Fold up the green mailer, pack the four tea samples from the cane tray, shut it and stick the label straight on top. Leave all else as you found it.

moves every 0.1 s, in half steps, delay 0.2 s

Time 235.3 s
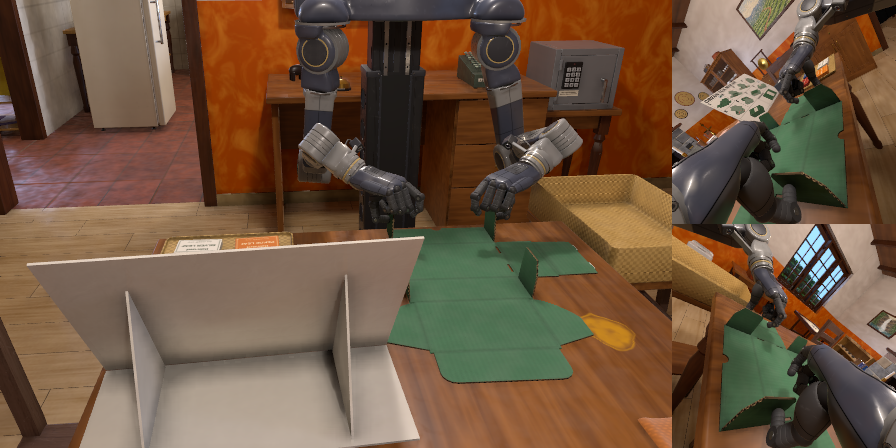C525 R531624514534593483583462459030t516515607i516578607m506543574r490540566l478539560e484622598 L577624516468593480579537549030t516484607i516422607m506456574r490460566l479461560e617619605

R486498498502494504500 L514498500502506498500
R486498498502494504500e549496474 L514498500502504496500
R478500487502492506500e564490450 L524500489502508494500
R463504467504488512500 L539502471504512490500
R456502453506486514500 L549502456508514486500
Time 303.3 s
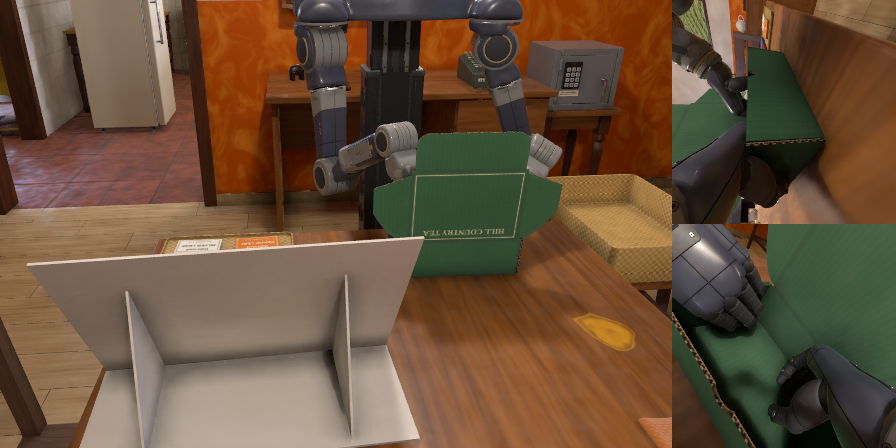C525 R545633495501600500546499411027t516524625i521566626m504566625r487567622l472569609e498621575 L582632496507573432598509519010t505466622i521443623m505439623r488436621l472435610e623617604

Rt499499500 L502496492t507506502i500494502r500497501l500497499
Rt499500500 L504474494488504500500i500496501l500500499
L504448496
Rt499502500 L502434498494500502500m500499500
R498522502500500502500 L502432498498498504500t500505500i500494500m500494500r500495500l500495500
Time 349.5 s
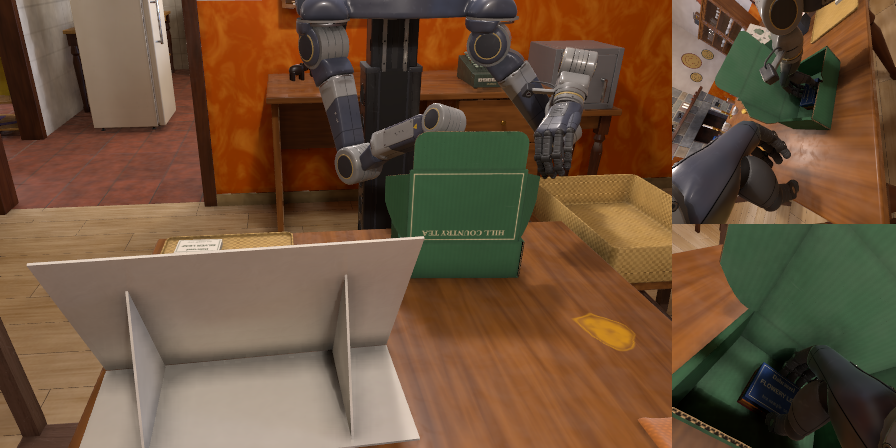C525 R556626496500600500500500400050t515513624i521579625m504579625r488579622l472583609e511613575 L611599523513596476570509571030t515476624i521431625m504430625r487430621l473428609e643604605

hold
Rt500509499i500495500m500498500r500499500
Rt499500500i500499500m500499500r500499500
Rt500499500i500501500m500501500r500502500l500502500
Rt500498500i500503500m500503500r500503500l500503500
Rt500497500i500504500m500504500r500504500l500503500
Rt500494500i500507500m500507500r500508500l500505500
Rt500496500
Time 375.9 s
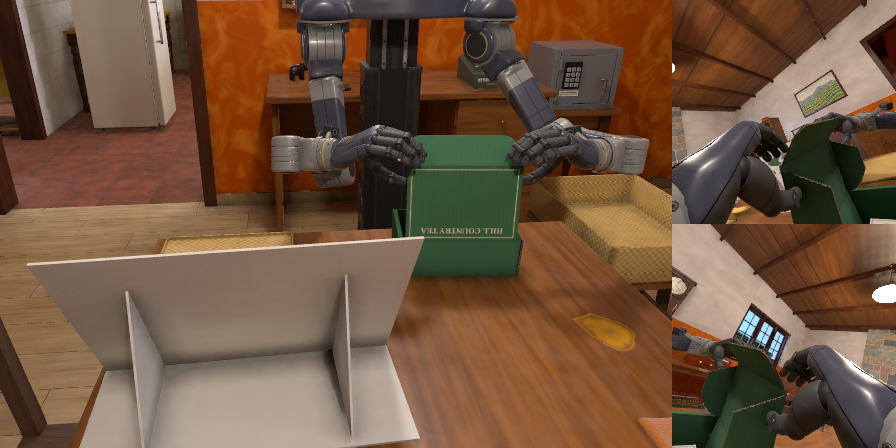C525 R531585487584548475539414467050t515515624i521580625m504580625r488580622l473583609e496615572 L580585487415548477540586532050t515485624i521420625m504420625r488419621l473418609e631601578

R501518536474496501500 L497518536472504503500e491516520
R501520536474496501500t502500501i500499500m500499500l499499500 L497520536474504503500t501499500i500501500r500503500l500503500e491516522
R501524534478500501500 L499524534480502499500t500501500i500502500m500501500r500501500l500501500
R501526532486504500500t501500500 L497526530486498498500
R501522524492504500500i500498500 L497522524490496498500i500503500
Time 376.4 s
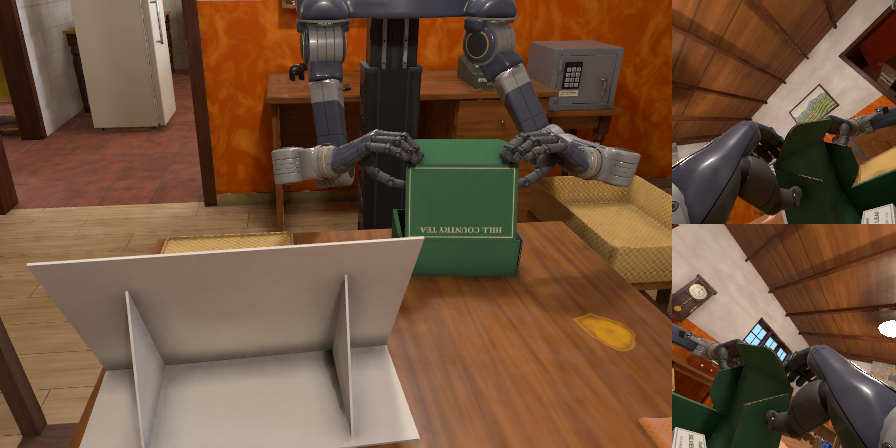C525 R531589496585541467540409488050t516515625i521580625m504580625r488580622l473582609e496618581 L580589495414541470540591511051t516485624i521419625m504420625r488420621l473418609e628606584

R500516514496502502500 L499516516
Rt501499500 L498510506498498500500i500504500
R502504502500500500500i500497500
L498502500i499505500
R500502500
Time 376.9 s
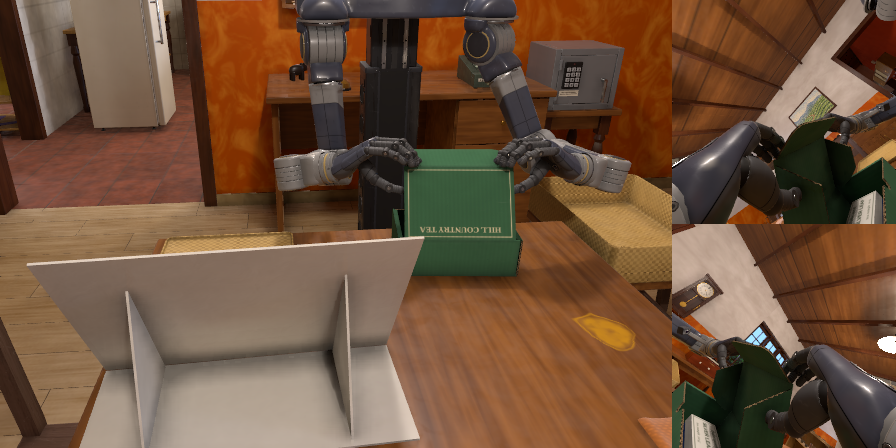C525 R531594501584540462541409494049t516515625i521581625m504579625r488580622l472582609e496620588 L580594500415539464540591504051t514485624i521419626m504420625r488420621l473419609e625611590

Rt500499499i500497500 L500500500t501502501m500499500r500499500l500498500
R500504502 L504494498498502500500
R498506506498502500500 L510488494492504500500i500504499l500499500
R496508510496502500500t500499500 L520476489486508498500i500502499
R496512514496502504500i500498500r500497500l500497500 L524466487482510497500t500503499i500494500m500496500r500495500l500496500
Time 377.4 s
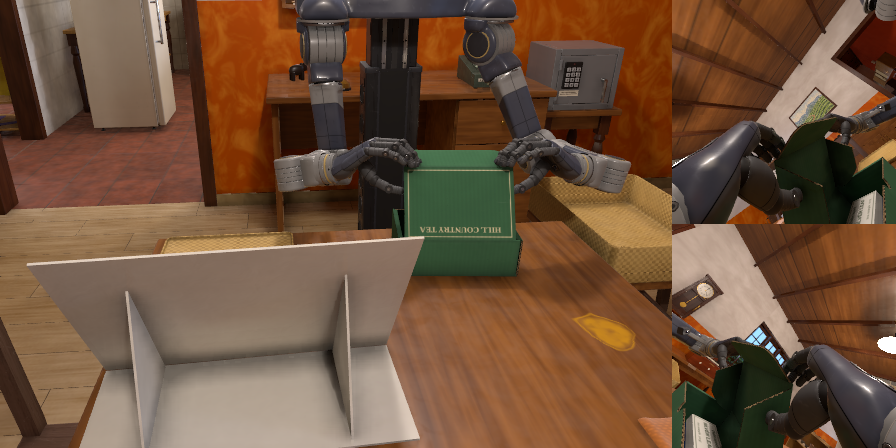C525 R531594501584539462540409494050t515515624i521580626m504579625r488580622l472582609e496620588 L580594500415539465540591503052t515487625i521421626m504420625r488420621l473417609e626610590

R494510514492502512500t501507500i500495500m500498500r500495500l500495500 L518468487488504490500t500511499i500484501m500487500r500487500l500490499
R494506510489502518500t501516498i500491499m500496499 L506476490495496482500t499519499i500477500m500480500r500483500l500486496
R494504508487502526500t502523496i499486498m500494499 L494486492503492474500t500514500i500485500m500483500r500483500l500489496
R494500506487502530500t501515498i499488499m500497499 L486492492507488470500t500510500r500490500l500492496
R492500502485504533500t501507499i499488499m500496500r500496500l500497500 L486494490509484468500i500497500l499494497e526486503
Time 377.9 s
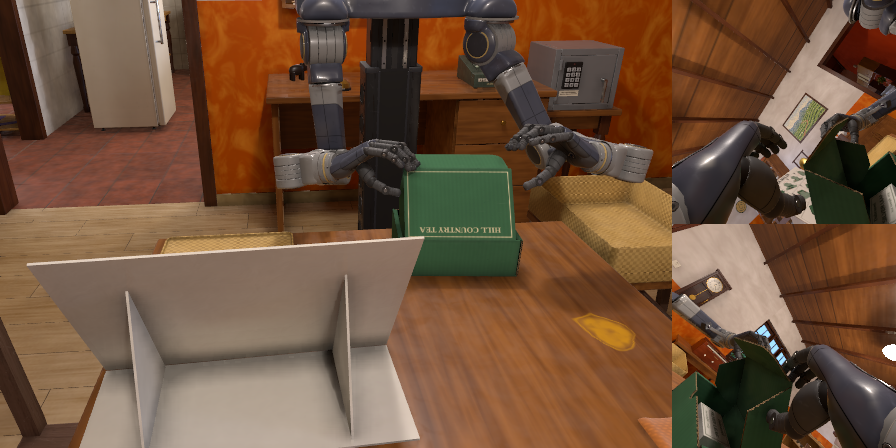C525 R530597504580543458548412500046t515519624i521583626m504577625r488576622l472577609e495621591 L585587496417542464547588492077t516499625i521407626m504407626r488407622l472406608e630604583

R492502502485504533500t500495501i500490499m500498500r500495500l500495500 L484494491509484468500e528482501
R494502504487502532500t500493502i500494500 L484494491509486468500e524478495
R494504504489502530500t500495501m500501500 L482496491509486470500e522474489
R494506504491502524500t499489502i500499500m500505501r500507500l500507500 L482498491509486470500
R496508504493502518500i500498500 L484502491509486470500
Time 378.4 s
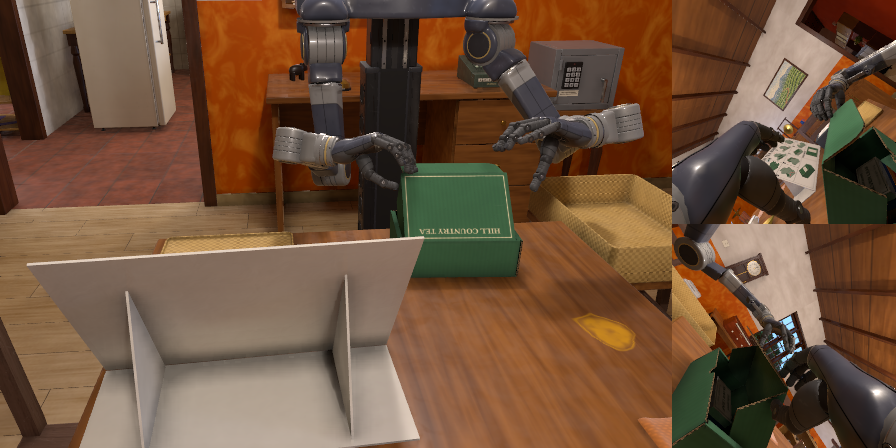C525 R529597505564558449571430509032t516528623i521578625m504572624r488571622l472573609e495621588 L582587493439567459572569507096t515509624i521398625m504398626r488398622l473401605e637600583

L490502496505492480500
Rt500497500
Ri501496500
R500500502500500500500 L500500502500500500500
Ri501495499
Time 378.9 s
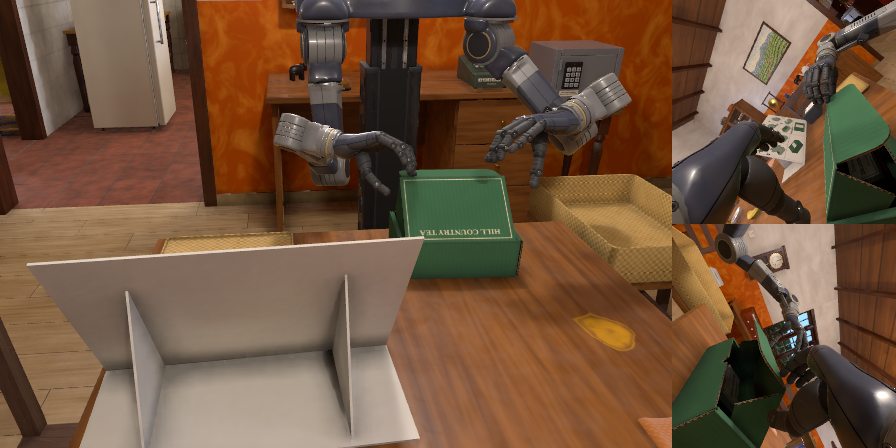C525 R528598505555563445580441512046t515517625i521580626m504577625r488578622l472579609e494620588 L579587491458581459583552518096t515509624i521398626m504398626r488398622l473401605e641594580

hold
L498498502
Ri500496500
L496498500500498496500
R496506502498500504500i499495500 L488502494503494484500
R494512504 L482506491507488474500
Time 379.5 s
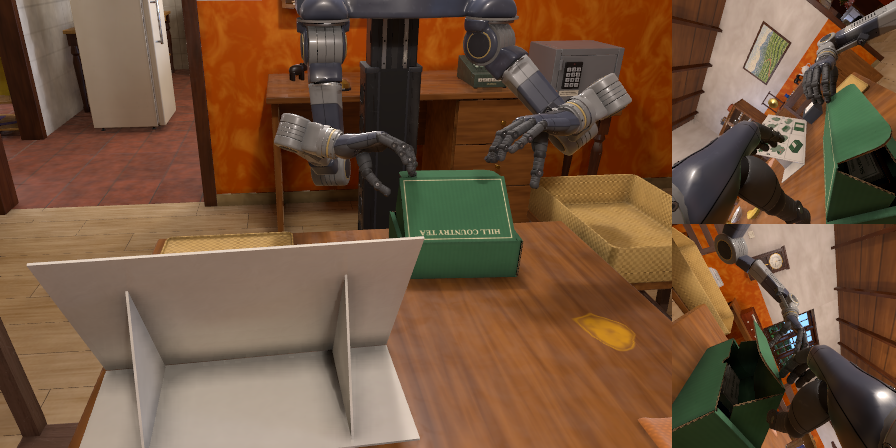C525 R528598505555563445580441512046t515517625i521578625m504577625r488578622l472579609e494620588 L580587491458581459583552518096t515509624i521398626m504398626r488398622l473401605e641594580

R496514506498502504500 L482508491509486470500
R496514506 L482508491509486468500
R498514506 L482510489509486468500
R498514504 L482510489507486468500
R498514504i501496499 L482510489507486468500e495446458
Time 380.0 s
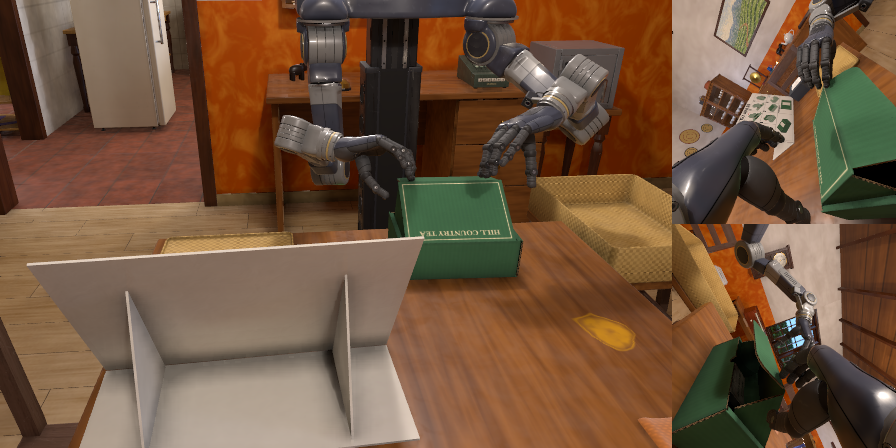C525 R528601507554563444581443513045t515517625i520577625m504577625r488578622l472579609e494621591 L576590489485592463591527531096t515509624i521398626m504398626r488398622l473401605e643586573

R498514506 L482512491509486468500
R498512506 L484514491509486468500
R498512506i500497500 L482516489509486470500
R498514506 L482518489509486470500
R498514506 L482522489509486468500
